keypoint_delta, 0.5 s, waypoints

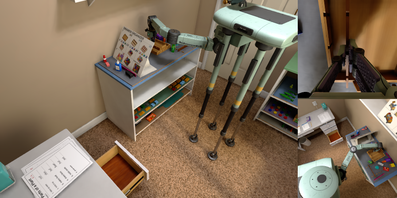R 34 880 1710, -1 100 1, 68 0 73, 4. Base. Camera 1695, 0 69 72, 100 -1 0

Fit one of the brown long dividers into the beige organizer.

R499504500504500504498500497 B500500500
